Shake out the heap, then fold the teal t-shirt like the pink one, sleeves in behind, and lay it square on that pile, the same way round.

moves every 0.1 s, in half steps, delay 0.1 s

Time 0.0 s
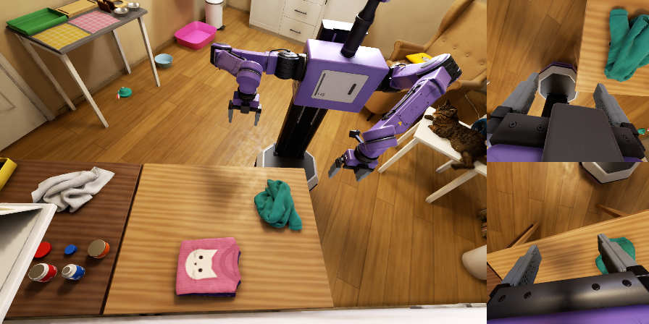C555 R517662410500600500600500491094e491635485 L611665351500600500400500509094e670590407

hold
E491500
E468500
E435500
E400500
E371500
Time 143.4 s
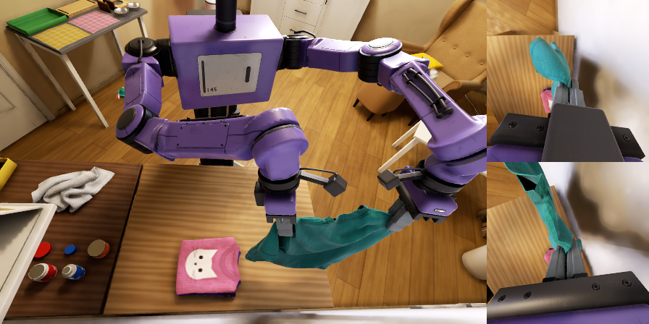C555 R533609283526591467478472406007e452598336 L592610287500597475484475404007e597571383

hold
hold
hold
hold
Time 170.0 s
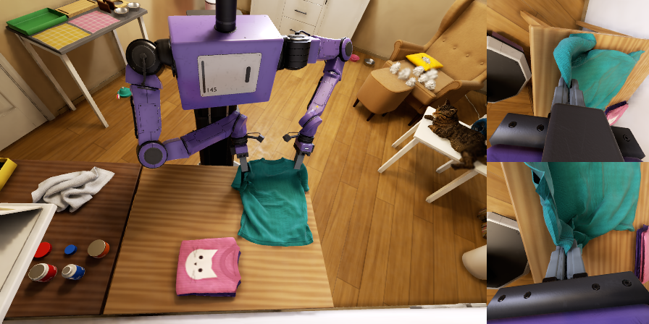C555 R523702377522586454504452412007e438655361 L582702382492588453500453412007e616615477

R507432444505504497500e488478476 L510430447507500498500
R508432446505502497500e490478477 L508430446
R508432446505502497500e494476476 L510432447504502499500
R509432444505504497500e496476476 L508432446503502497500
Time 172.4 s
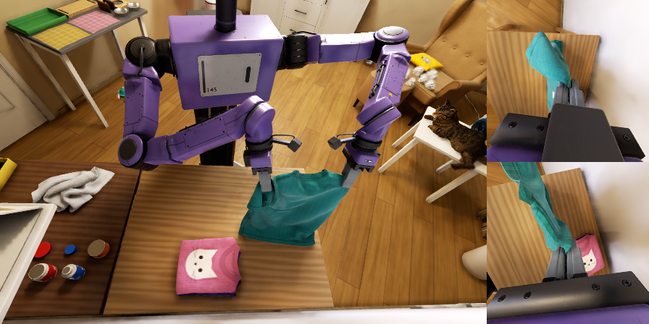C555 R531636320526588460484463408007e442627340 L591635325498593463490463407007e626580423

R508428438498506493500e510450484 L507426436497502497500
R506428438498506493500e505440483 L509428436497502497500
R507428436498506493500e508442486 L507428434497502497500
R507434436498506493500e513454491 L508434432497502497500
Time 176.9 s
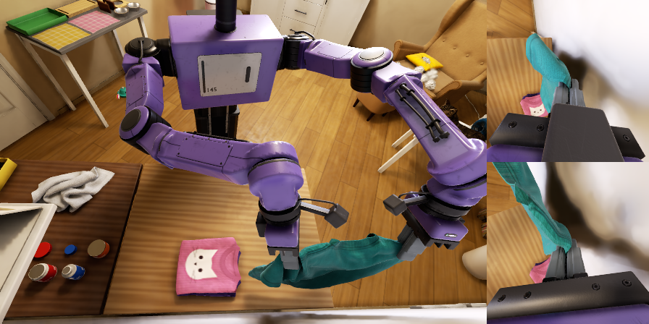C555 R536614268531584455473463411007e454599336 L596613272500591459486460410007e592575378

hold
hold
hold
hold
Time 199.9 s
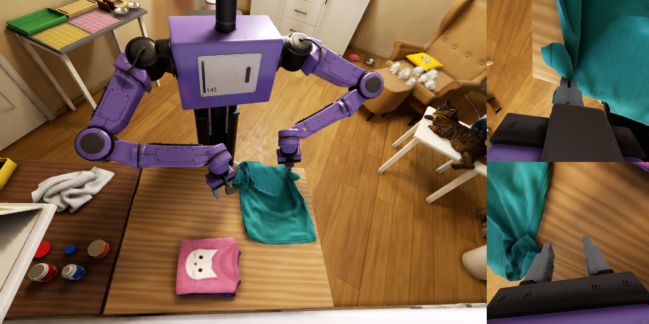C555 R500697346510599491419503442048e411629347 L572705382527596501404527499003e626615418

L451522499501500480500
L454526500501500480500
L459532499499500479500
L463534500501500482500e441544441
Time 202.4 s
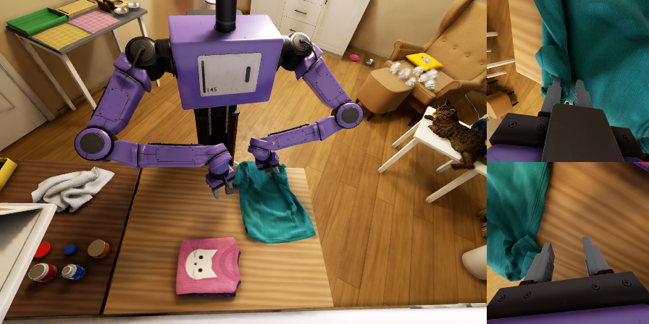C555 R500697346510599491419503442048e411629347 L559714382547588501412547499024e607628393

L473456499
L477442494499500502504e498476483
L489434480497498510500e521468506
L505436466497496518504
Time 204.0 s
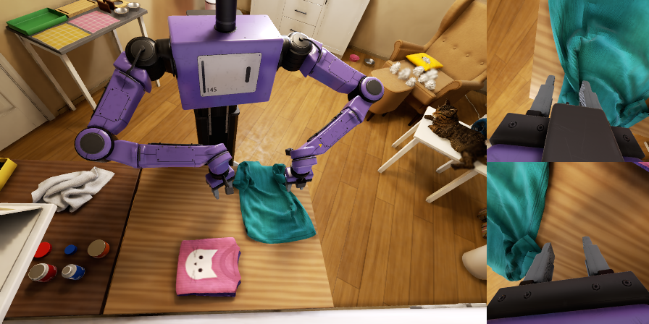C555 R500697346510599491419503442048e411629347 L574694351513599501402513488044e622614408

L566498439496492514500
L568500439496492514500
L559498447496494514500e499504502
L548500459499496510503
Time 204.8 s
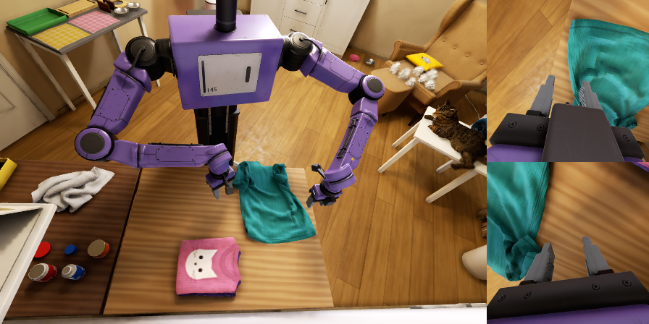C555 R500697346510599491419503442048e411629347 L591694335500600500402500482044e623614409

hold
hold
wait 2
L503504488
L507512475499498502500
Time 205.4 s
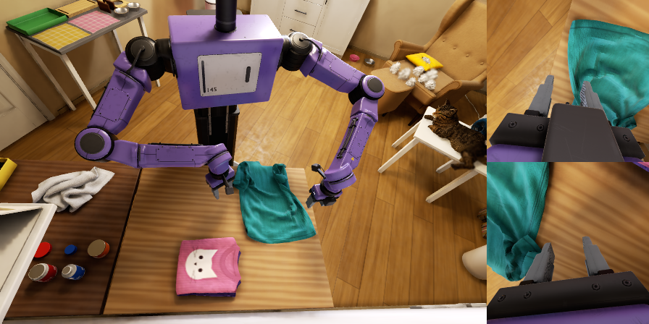C555 R500697346510599491419503442048e411629347 L591694335500600500402500481047e623614409

L509524457499496504500
L512534445500496506500
L512544441500496506500
L512548445501496504500e465532453
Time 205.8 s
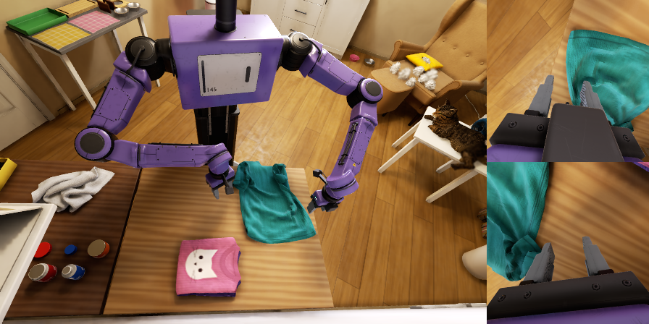C555 R500697346510599491419503442048e411629347 L592698330498600500402498480047e620616405

L508552453499494504500e465536460
L507554458
L505560464
L506564470498498501500
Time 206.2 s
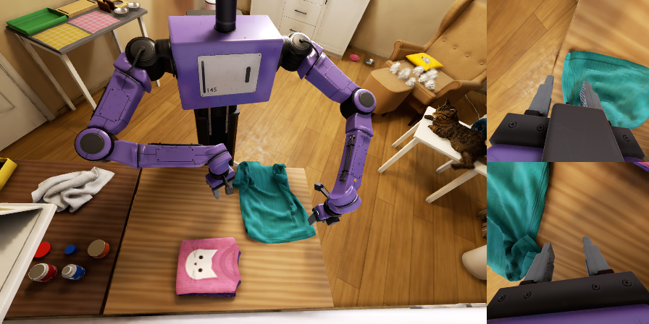C555 R500697346510599491419503442048e411630347 L594706321496600501403496477047e614621397

L504560478
L502548486
L500528492
L501514498
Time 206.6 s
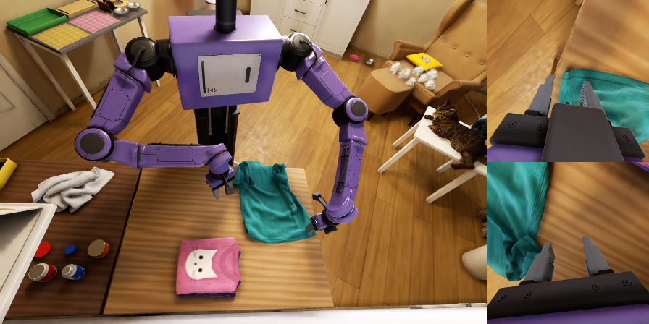C555 R500697346510599491419503442048e411629347 L595716317495600500403495476047e608626392

hold
hold
hold
hold
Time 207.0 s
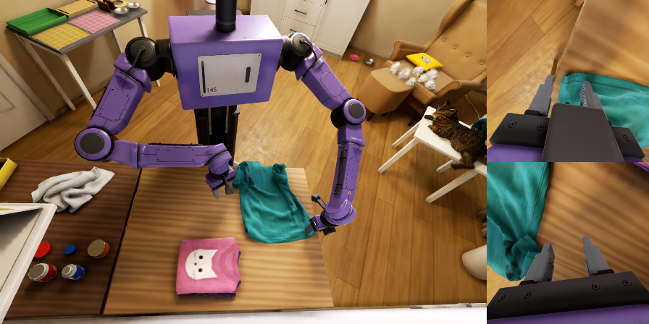C555 R500697346510599491419503442048e411629347 L595718317495600499403495476047e607626392

hold
L500500500
L500502500
L500506500
hold
L498506499
L498506499
L498506499
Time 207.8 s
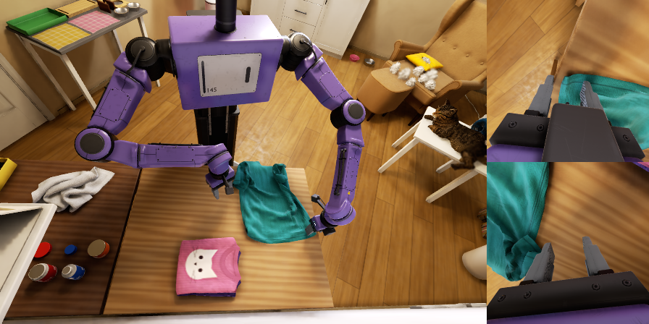C555 R500697346510599491419503442048e411629347 L595719316495600499403495476047e607627392

L500506500
L500506500
hold
hold
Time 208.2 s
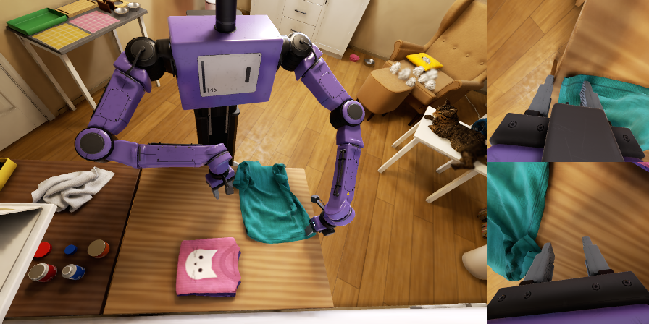C555 R500697346510599491419503442048e411629347 L595719316495600499403495476047e606627391

hold
L498506501502500501493
hold
L496504501500500500493
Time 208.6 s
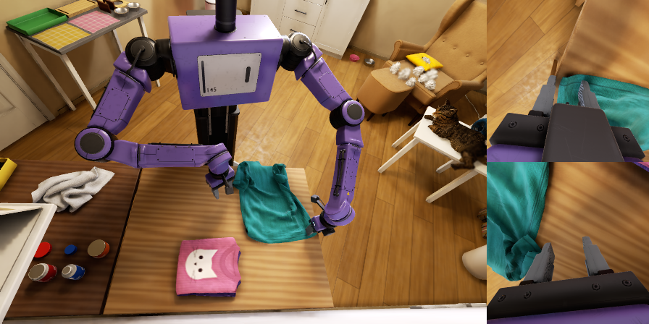C555 R500697346510599491419503442048e411629347 L595719316495600500403495476040e606627391

L494504500
L494504498500500500493
L494504498
L494506498502500501493
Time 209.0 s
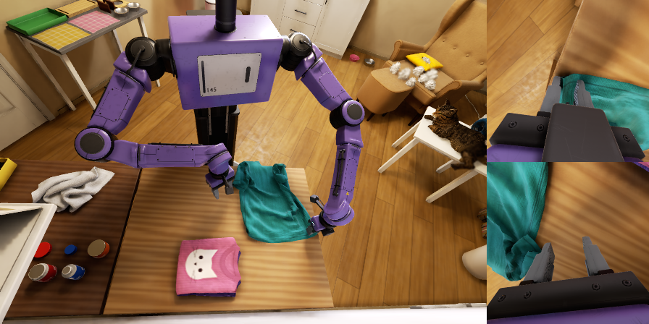C555 R500697346510599491419503442048e411630347 L594719316495600499403495476026e606627391

L494504498
L496504501501500498494
L496504501
L496506501501500498495
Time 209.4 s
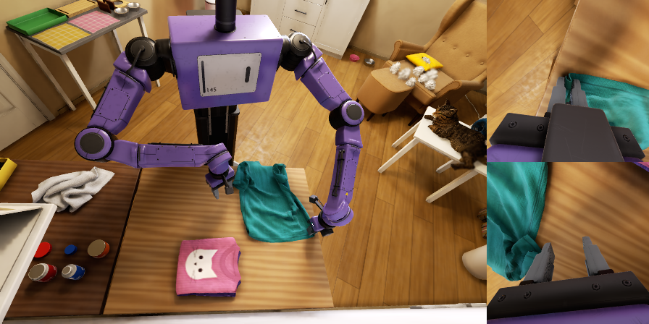C555 R500697346510599491419503442048e411630347 L593719316495600499403495476013e606627391

L494504498
L494504498502500501495
L494504498
hold
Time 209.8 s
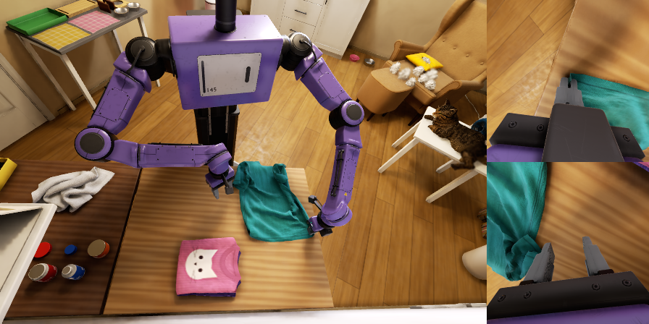C555 R500697346510599491419503442048e411630347 L592719316495600500403495476003e605627390

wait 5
L495498497501504498500
L493488494501506496500
L489476489500510492500
L486466484501510490500
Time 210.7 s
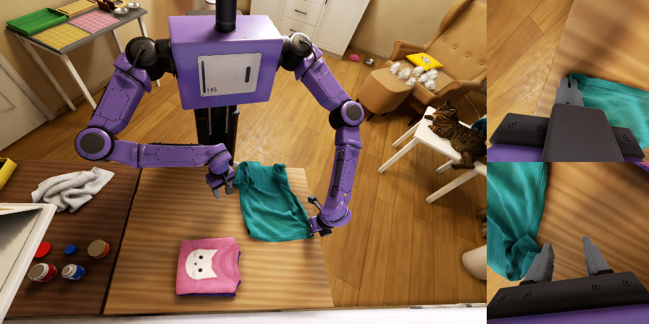C555 R500697346510599491419503442048e411630347 L591719315496600500403496477003e605627390

L480464482499512487500
L476466481501512488500
L472470480502512486500
L470474480502510486500
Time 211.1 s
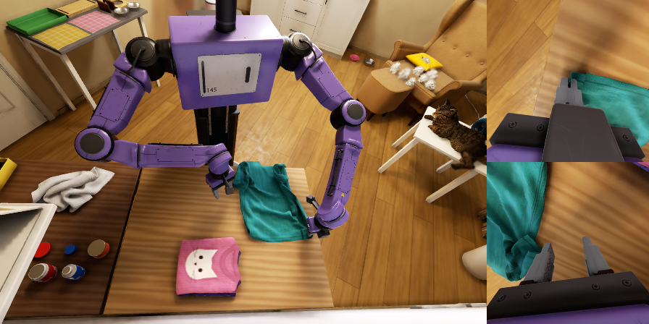C555 R500697346510599491419503442048e411629347 L588713313502600500401502484003e604624387

L466478481502510486500
L464480480500510485500e473496476
L460484481502510484500
L459488483500510484500
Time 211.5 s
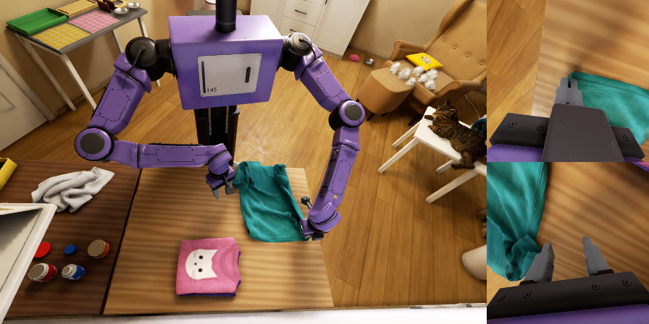C555 R500697346510599491419503442048e411629347 L583709309510599501401510490003e600622383

L458494485503508482500
R500500500 L460500487501508482500
L458508487501508480500
L459514489502506478500
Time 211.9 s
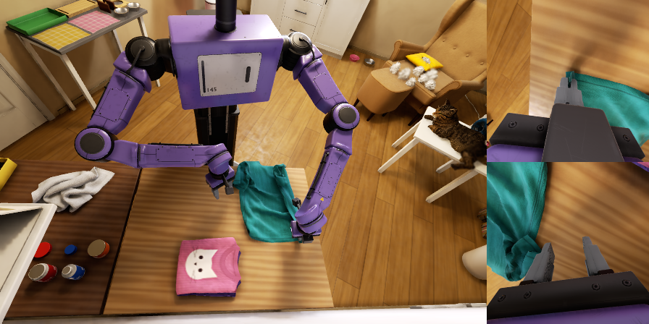C555 R500697346510599491419503442048e411629347 L576708307520598501402520495003e594621378

L461520492502506478500
L465522493502506478500
L468526496502504478500e436524483
L469528498501502480500
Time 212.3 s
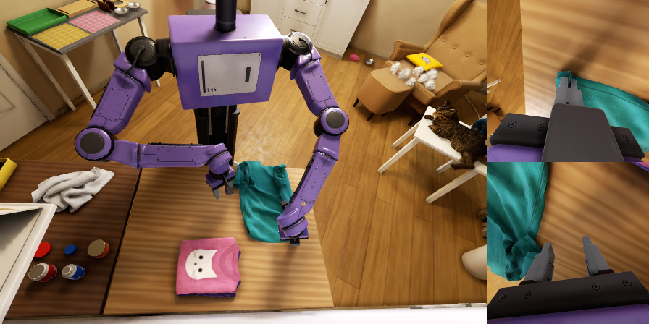C555 R500697346510599491419503442048e411629347 L570711305532595501405532498003e584623374

L475526500501500482500
L483524502500500485500
L492514500
hold
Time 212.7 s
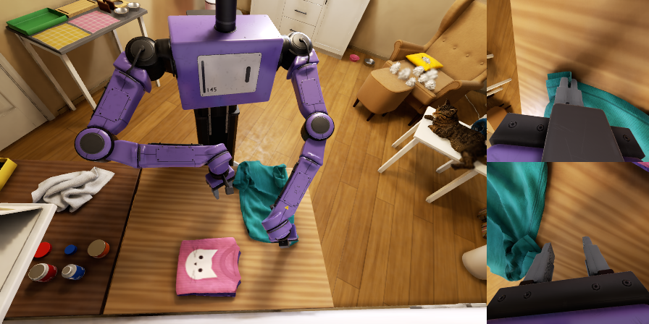C555 R500697346510599491419503442048e411629347 L565715305542591501409542499003e574627372

hold
L500500500
hold
hold
L500500500500500500519
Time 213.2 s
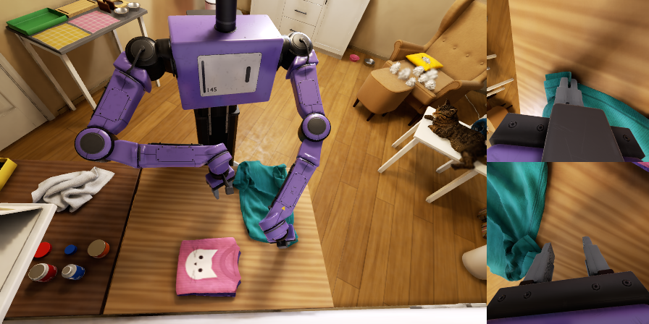C555 R500697346510599491419503442048e411629347 L565716305543590501410543499003e572627372

L500498500
hold
hold
hold
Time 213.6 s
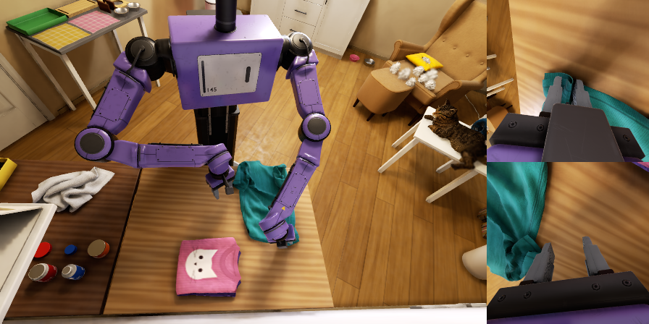C555 R500697346510599491419503442048e411629347 L565716305543590501410543499022e572627372

L500498500
hold
L500496500
L496490501
L487478501
L479462501500500500505
L473444499
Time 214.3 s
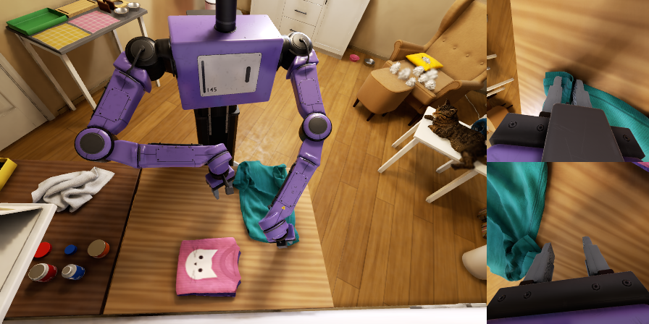C555 R500697346510599491419503442048e411629347 L564714305543590501410543499022e573626372

L475436508500500506506e537468500
L483436525500500515500e567466512
L493444550501500521500e595466525
L499448574500500525500e611464540
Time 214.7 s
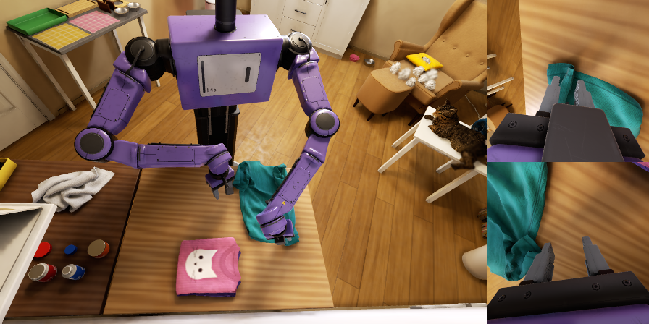C555 R499697346510599491419503442048e411629347 L560704307539592500408539499028e583620372

L500458593499500527504e616468554
L500466601499498527500e608478562
L500478601502498525500e596482567
L502486596503498519500e578492564
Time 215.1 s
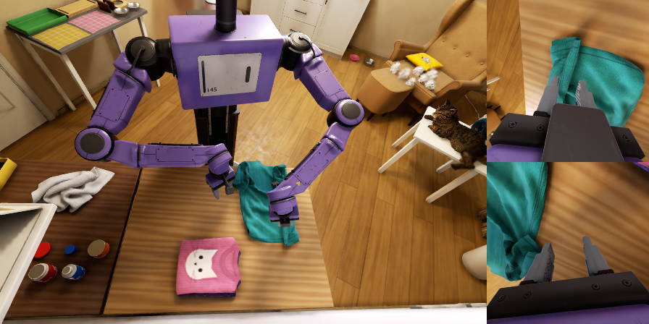C555 R500697346510599491419503442048e411629347 L560697319527596499404527499032e597616379

L505492592502500515500
L507496591501500513500
L507498591501500513503
L509498591501500513500
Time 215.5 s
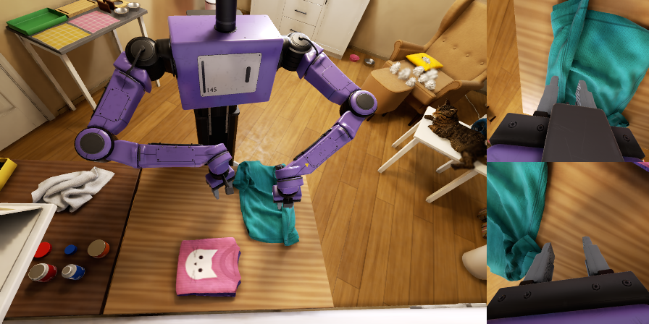C555 R500697346510599491419503442048e411629347 L561695335518598500402518499032e610614389

L511498592501500511500e548496569
L511498592501500511500e546498574
L513500592501498511500e544498578
L512500594501498511500e541494581
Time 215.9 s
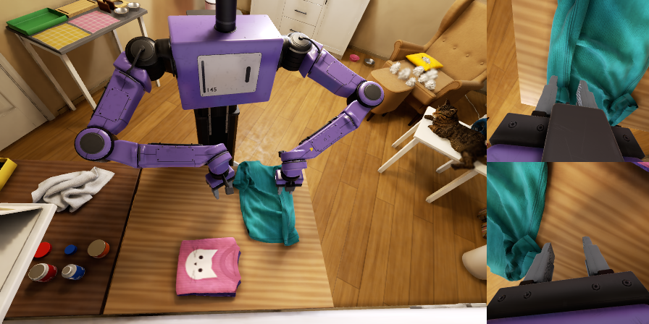C555 R500697346510599491419503442048e411629347 L562695350511599499401511499035e619613400

L514500595501500511500e538490584
L514498595501500511500e534492592
L514500587501500511500
L512500573502500509500
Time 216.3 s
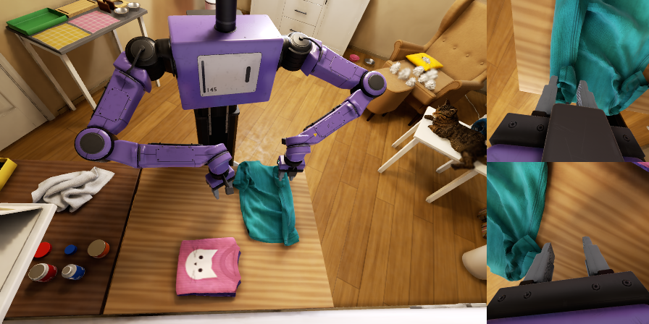C555 R500697346510599491419503442048e411629347 L565694366504600500400504499035e625612414

L507500552500500506500
hold
L501500511
hold
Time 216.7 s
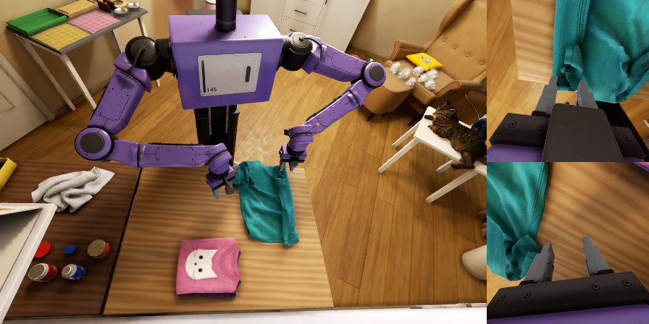C555 R500697346510599491419503442048e411629347 L567694376500600500400500499035e628610425

hold
hold
L501508496
L502518494499500502500
L503532488501500504500
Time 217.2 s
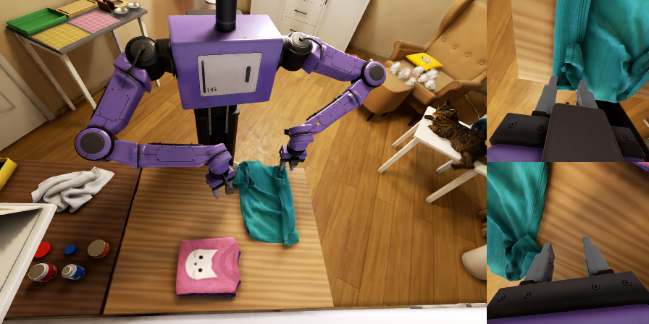C555 R500697346510599491419503442048e411629347 L567695376500600500400500499035e628610425

L506542487500500506497
L506548487500500508500
L505550489500500508500
L503550488
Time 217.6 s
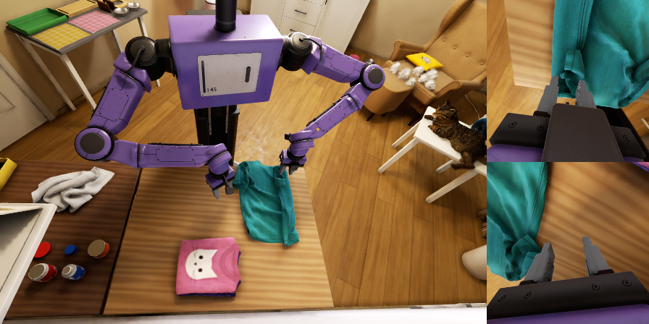C555 R500697346510599491419503442048e411629347 L567701374497600501400497499032e628612424

L503550490498500506500
L502552492
L501550496
L501542496
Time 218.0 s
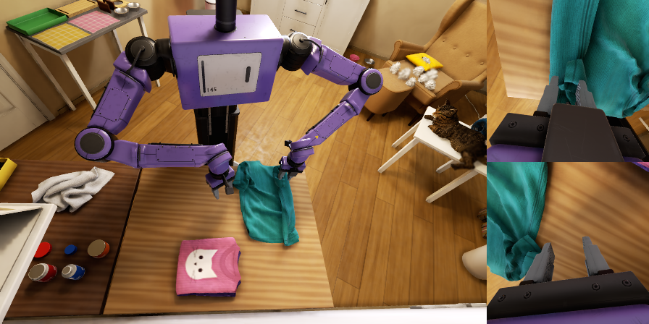C555 R500697346510599491419503442048e411629347 L568710373494600500400494499032e627615422

L501534498e494518492
L501520498e496514499
hold
hold
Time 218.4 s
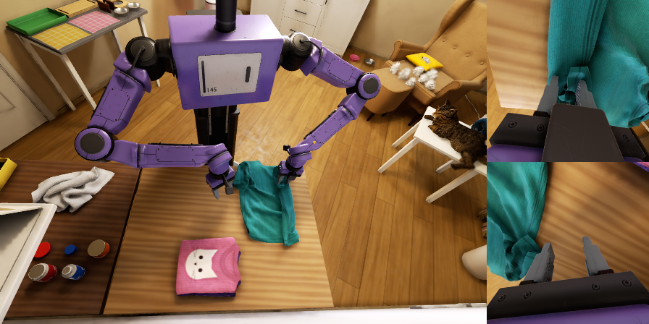C555 R500697346510599491419503442048e411629347 L568716372493600500400493499032e625618420

hold
L500500500500500500493
L498500499500500500490
L496500501500500500492
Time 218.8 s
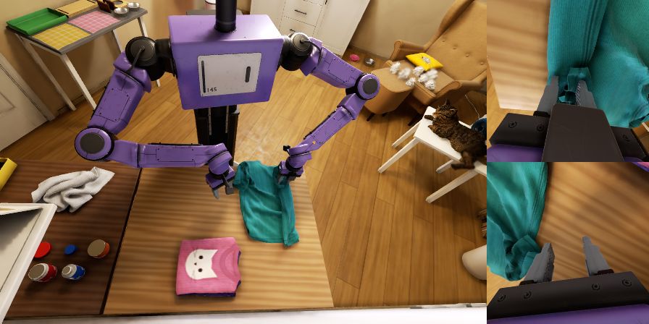C555 R500697346510599491419503442048e411629347 L568716372493600500400493499027e625618420

L496500501500500500490
L496500501
L496500499500500500496
hold
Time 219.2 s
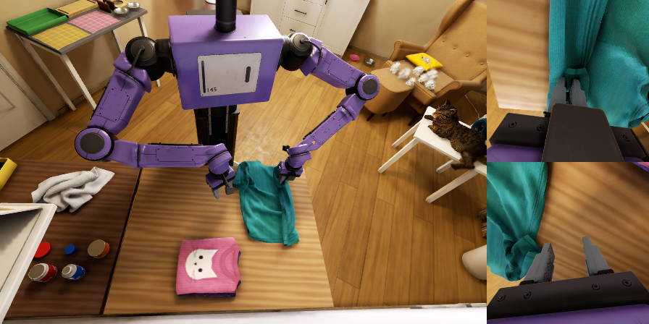C555 R500697346510599491419503442048e411629347 L567716372493600500400493499012e625618420

L496500499500500500495
hold
L496500501
hold
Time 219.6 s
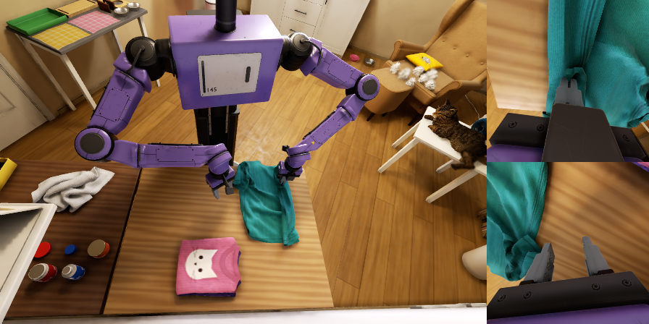C555 R500697346510599491419503442048e411629347 L567716372493600500400493499003e625618419

hold
hold
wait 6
L498496499501500498500
L494492500502500494500
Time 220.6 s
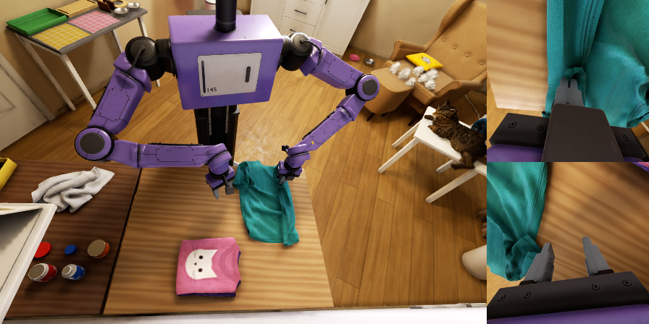C555 R500697346510599491419503442048e411629347 L567716372493600500400493499003e625618419

L490484499501500490500
L485480500500500485500
L486476498500500484500
L486476498501500482500
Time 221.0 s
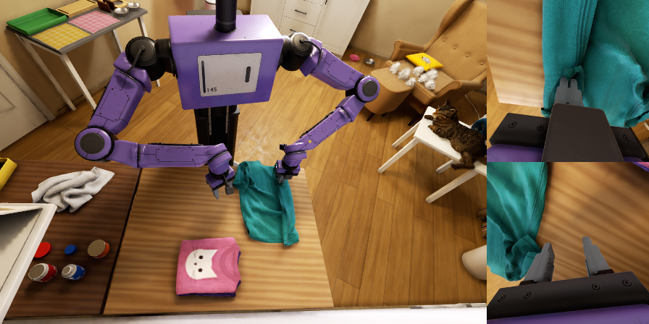C555 R500697346510599491419503442048e411629347 L565714372499600500400499499003e624618417

L488478499502500484500
L492482500501500488500
hold
L498496501
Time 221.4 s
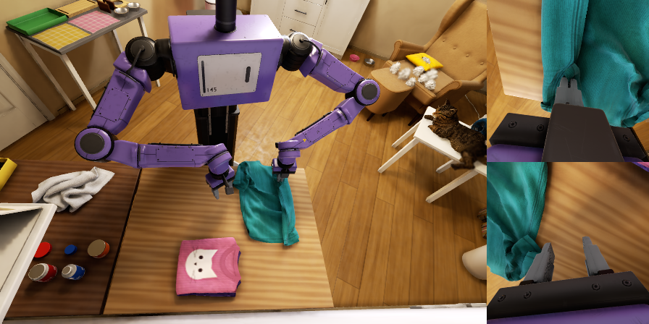C555 R500697346510599491419503442048e411629347 L563710372508600501400508499003e623619412

hold
hold
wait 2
L494496500500500494500
L486492498499500489500
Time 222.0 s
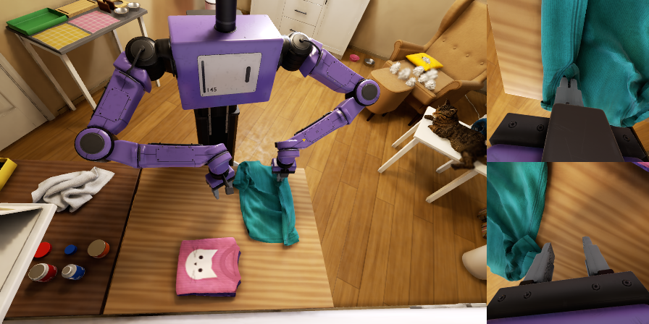C555 R500697346510599491419503442048e411629347 L563710372508600501400508499003e623619412

L476490498499500481500
L470492496500500477500
L466494497501500473500e458522433
L466498497501500473500
